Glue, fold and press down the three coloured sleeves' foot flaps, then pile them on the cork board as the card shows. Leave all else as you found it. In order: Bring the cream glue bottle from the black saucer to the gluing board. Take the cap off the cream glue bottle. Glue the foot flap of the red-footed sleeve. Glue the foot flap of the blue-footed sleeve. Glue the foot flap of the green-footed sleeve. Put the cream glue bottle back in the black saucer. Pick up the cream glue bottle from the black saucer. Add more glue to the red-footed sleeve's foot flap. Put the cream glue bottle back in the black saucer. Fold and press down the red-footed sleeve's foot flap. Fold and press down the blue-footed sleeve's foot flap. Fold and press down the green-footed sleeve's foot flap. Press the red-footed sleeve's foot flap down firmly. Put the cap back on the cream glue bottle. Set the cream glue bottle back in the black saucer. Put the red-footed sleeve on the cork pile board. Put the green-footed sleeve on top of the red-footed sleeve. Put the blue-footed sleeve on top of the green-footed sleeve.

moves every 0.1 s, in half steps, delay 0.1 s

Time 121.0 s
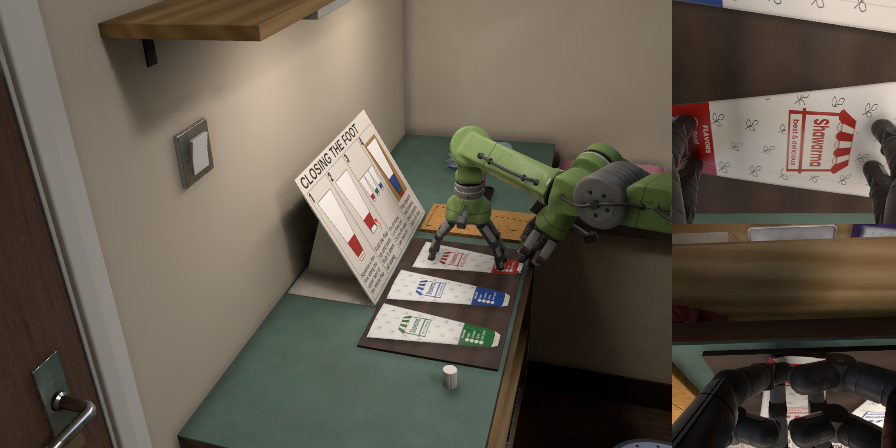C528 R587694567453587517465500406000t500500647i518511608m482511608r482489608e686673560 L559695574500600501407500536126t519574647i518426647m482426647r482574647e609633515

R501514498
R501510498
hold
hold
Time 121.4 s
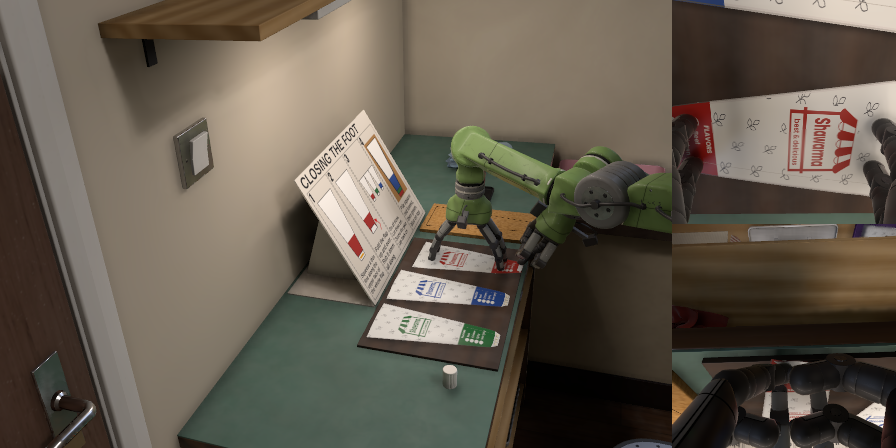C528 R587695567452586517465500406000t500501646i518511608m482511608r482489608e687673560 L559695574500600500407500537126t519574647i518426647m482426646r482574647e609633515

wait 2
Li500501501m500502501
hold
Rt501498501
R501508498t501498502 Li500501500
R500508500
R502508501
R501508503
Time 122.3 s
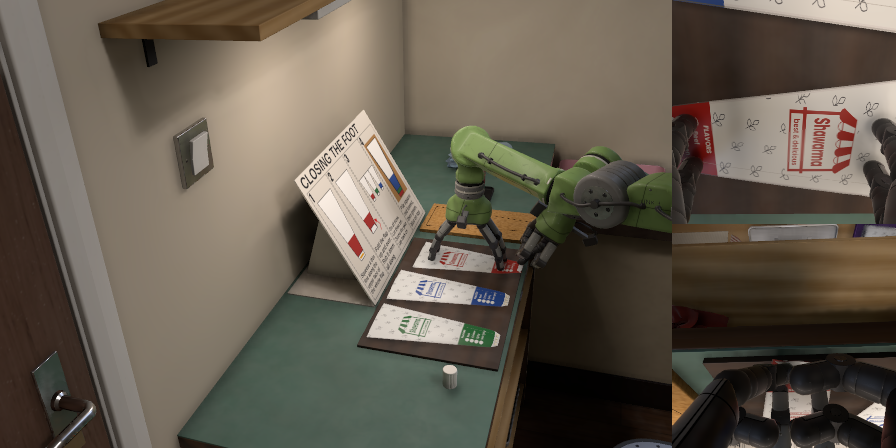C528 R587695567452586517465499406000t499502646i518511608m482511608r482489608e687673560 L559695574500600500407500537126t519574647i518426647m482426647r482574647e609633515

Rt502496502
R501508503
Rt502494503
hold
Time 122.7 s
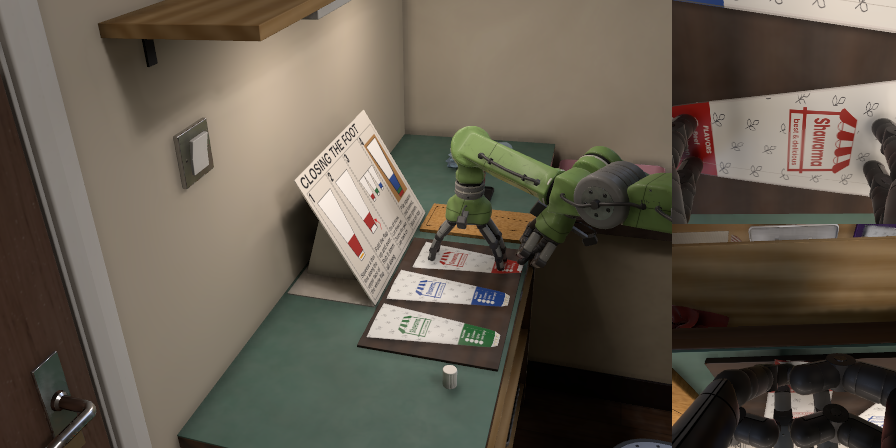C528 R587695567452586517465499406000t500503645i518511608m482511608r482489608e687673560 L559695574500600500407500536126t519574647i518426647m482426647r482574647e609633515

Rt502493504
Rt502492504 Lt499500500i500500501m500501501
Rt502491505
hold
R500506500t502490505 Li500501500
hold
R497508501t502490505 Lt501500500m500502500
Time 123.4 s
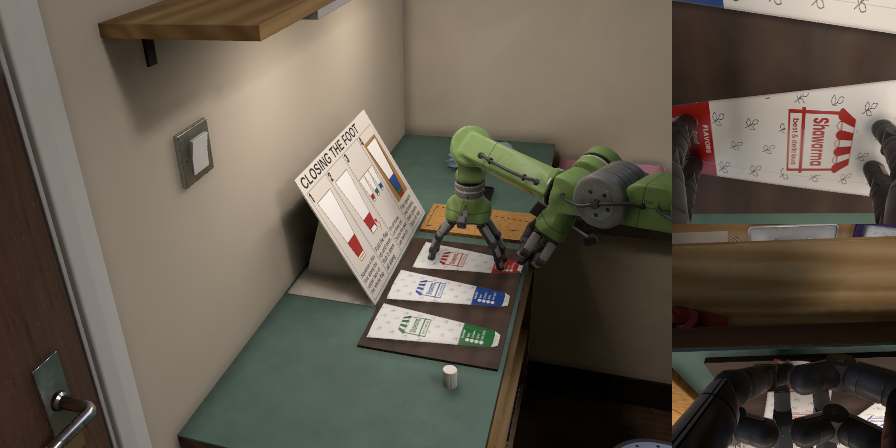C528 R587695567452586517465499406000t500502646i518511608m482511608r482489608e687673560 L559695574500600500407500536126t518574647i518426647m482426647r482574647e609633515

Rt502489505
R497508501t501489505
R495508502t501489505 Li500500499m500501500
Rt501489505
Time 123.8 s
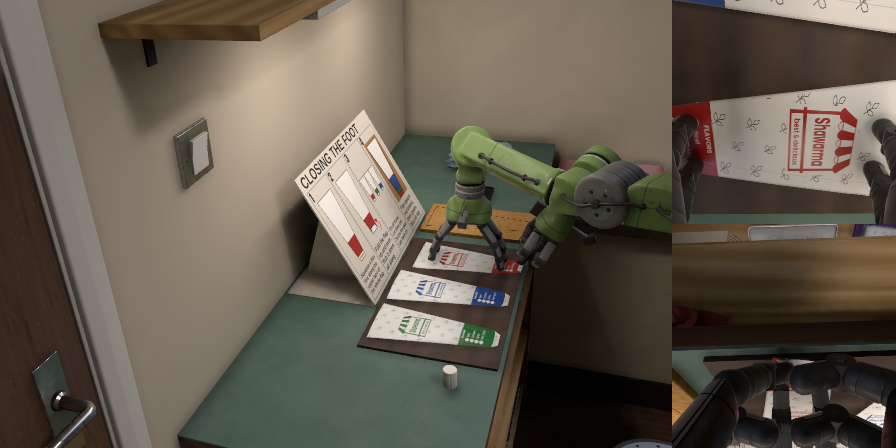C528 R587695567453586517465499406000t501501646i518511608m482511608r482489608e686673560 L559695574500600500407500536126t519574647i518427647m482427647r482574647e609633515

Rt501489505
R499510502
Li500500501m500501501
Lt499500500
Rt501490504
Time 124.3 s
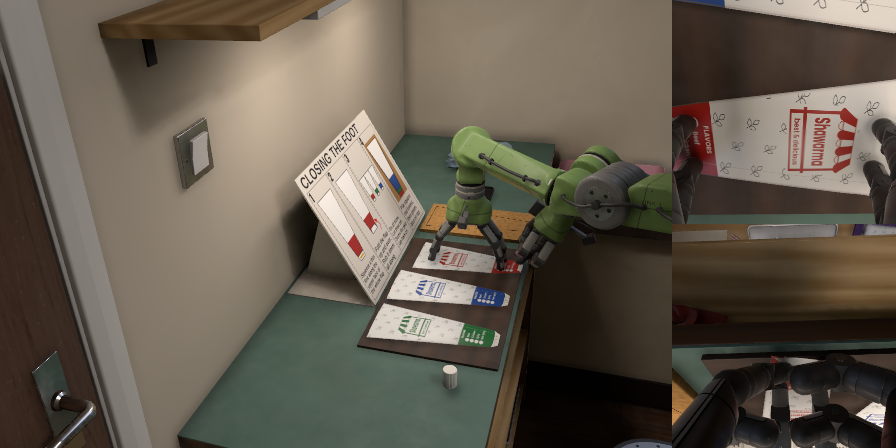C528 R587695567452586517465499406000t501500647i518511608m482511608r482489608e686673560 L559695574499600501407499536126t519574647i518426646m482426646r482574647e609634515

hold
Rt500490504
hold
Lm500501500
Lt501500500
hold
Lm500500501
hold
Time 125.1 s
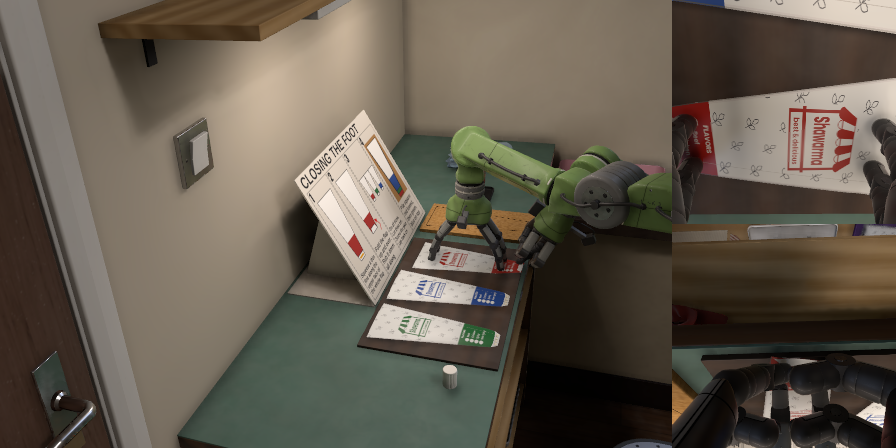C528 R587695567453586517465499406000t500500647i518511608m482511608r482489608e686673560 L559695574500600500407500536126t519574647i518426647m482426646r482574647e609633515

hold
hold
R499498502t501490505
R499488502
R501484503
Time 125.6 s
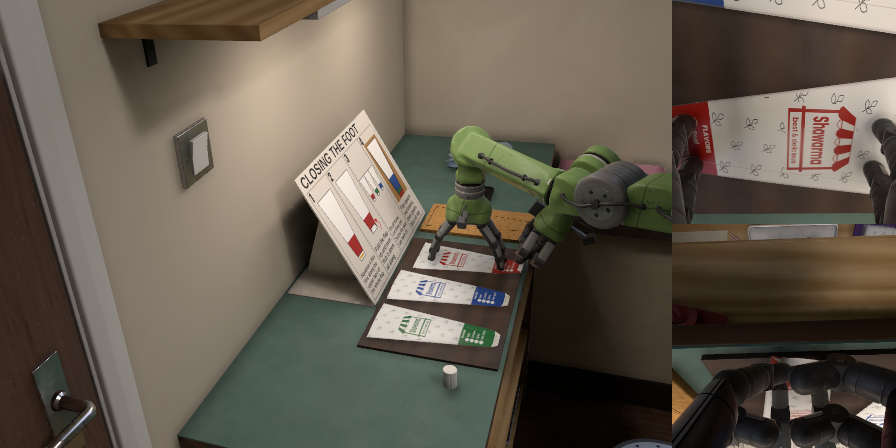C528 R586694567453587517465499406003t500492651i518511608m482511608r482489608e685673560 L559695574500600501407500536126t519574647i518425646m482425647r482574647e609633515

R503486504t501501499 Lm500501500
R504488502t500507497
R504488502t499509496 Lt499500500
hold
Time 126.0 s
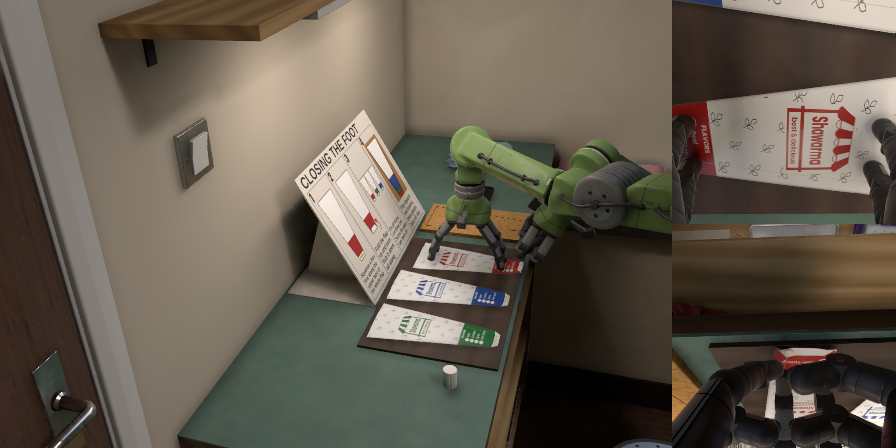C528 R587691568453587517465499406000t501495649i518511608m482511608r482489608e684673560 L559695574500600501407500536126t519574647i518425646m482425647r482574647e609633515

Li500502501m500502500
R500500500t500501499
hold
R505498496 L504502497t501500500
R520494479 L504488497
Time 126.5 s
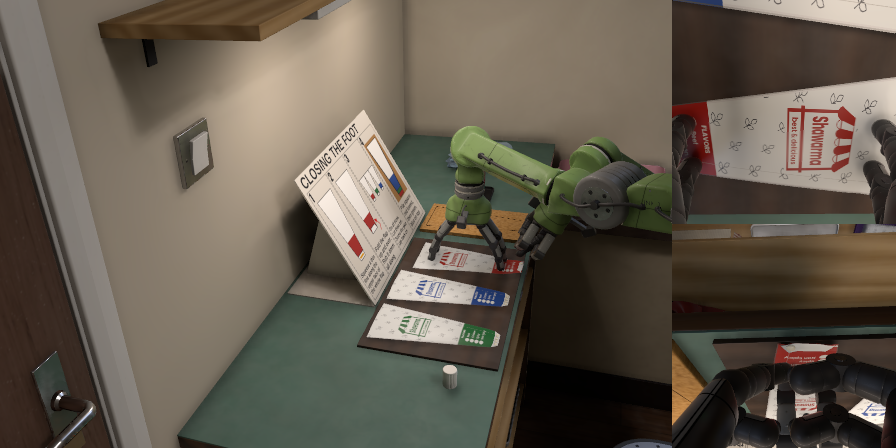C528 R587691568453587517465500406000t500500647i518511608m482511608r482489608e684673560 L559695574500600500407500536126t518574647i518425647m482426646r482574647e609633515

R536490463 L505470496500500500500i500502501
R546492457 L514456492i500501500m500500501
R548494462 L525448488500498500500i500499499m500499500
R530498478 L535444485498496499500
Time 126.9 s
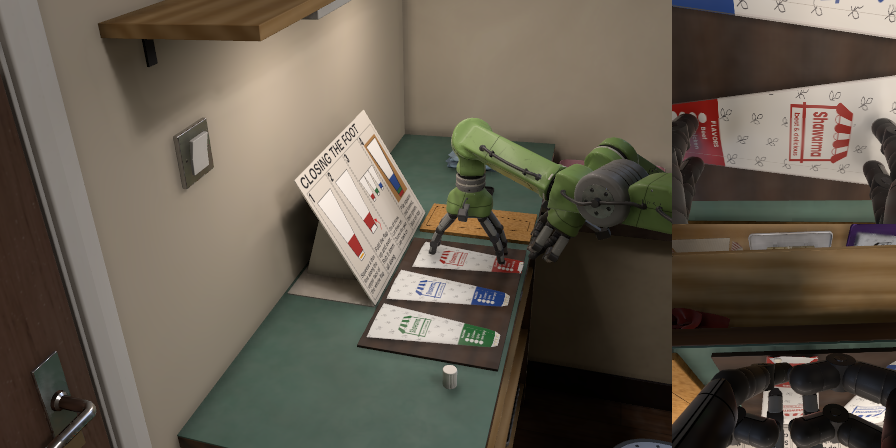C528 R595690561453587517465500406000t500500647i518511608m482511608r482489608e692672561 L561688573500600500407500536126t519574647i518427647m482426647r482574647e611632513

R509500491 L539446483
L526466487499498497500t499500500
L510488494
hold
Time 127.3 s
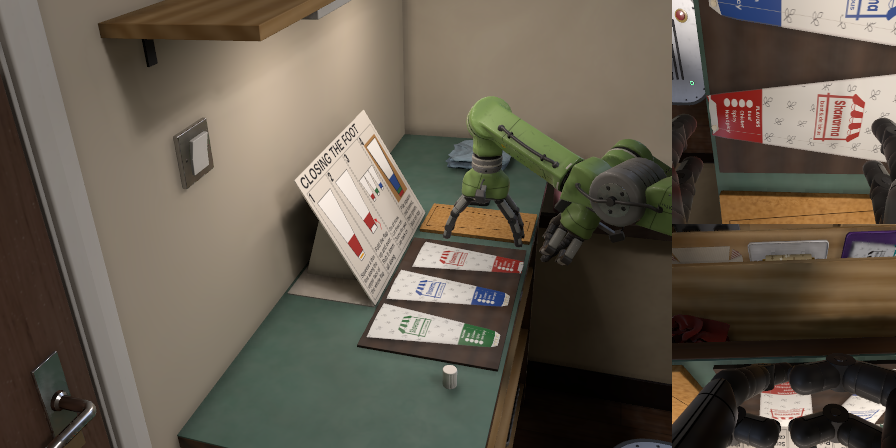C528 R597689559453587517465500406000t500500647i518511608m482511608r482489608e693672562 L567679570500600500406500534126t519574647i518426646m482426646r482574647e614630511

L500498500500500500500
hold
hold
hold
